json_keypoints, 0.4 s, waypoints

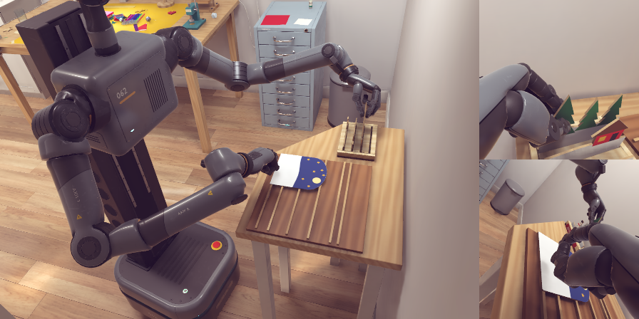R 454 66 57, 18 27 -95, 16 94 30, 0, tips 35 77 94, 30 110 120, 6 40 65, -13 37 59. L 635 415 89, 21 -71 -68, -98 -18 -12, 0, tips 17 -38 123, 24 -53 125, 6 -52 124, -14 -43 56. Base. Camera 836 -617 805, -43 62 -65, 87 48 -11
{"right": {"points": [432.3, 34.1, 171.2, 451.9, 56.8, 54.5, 455.2, 75.6, 60.4], "thumb": [35.2, 77.1, 94.1], "index": [29.5, 109.9, 120.4], "middle": [5.6, 40.4, 64.8], "ring": [-13.0, 37.2, 59.0]}, "left": {"points": [610.0, 499.9, 170.8, 625.1, 413.5, 88.3, 644.7, 417.0, 90.7], "thumb": [17.2, -38.4, 122.9], "index": [24.1, -53.5, 124.6], "middle": [5.6, -52.1, 124.0], "ring": [-13.6, -42.8, 56.0]}, "base": [0.0, 0.0, 0.000]}

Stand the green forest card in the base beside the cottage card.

{"right": {"points": [432.8, 34.4, 171.0, 452.4, 57.0, 54.4, 455.6, 75.9, 60.3], "thumb": [35.9, 77.3, 94.3], "index": [29.4, 109.8, 120.4], "middle": [5.6, 40.6, 65.1], "ring": [-13.1, 37.2, 59.0]}, "left": {"points": [610.9, 498.5, 168.6, 623.6, 411.8, 85.8, 647.0, 415.9, 88.5], "thumb": [17.3, -35.7, 123.0], "index": [24.1, -56.0, 124.8], "middle": [5.6, -54.7, 124.1], "ring": [-13.4, -42.4, 56.3]}}
